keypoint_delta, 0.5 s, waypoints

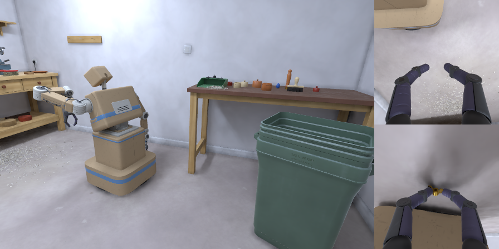R -479 1095 2079, -7 89 -45, 99 0 -15, 18, tips 0 -16 146, 0 19 146. L -1009 596 1707, 0 100 -1, -49 -1 -87, 30, tips 0 23 146, 0 -23 147. Base. Camera 1116, 1 32 95, 100 -2 0

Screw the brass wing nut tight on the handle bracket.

R501483500514499498484499502t500512496i500485495 L500500500t500500500i500499500 B500500500
